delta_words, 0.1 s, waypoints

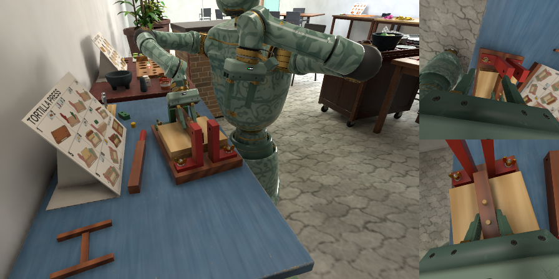R -83 389 764, 22 82 -53, -92 0 -39, 32. L 74 270 656, -18 98 -8, -90 -20 -38, 60. Base. Camera 483, -2 51 86, 100 3 0

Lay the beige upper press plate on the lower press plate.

R left 2 tipleft 1 open 20 L right 0 B500500500
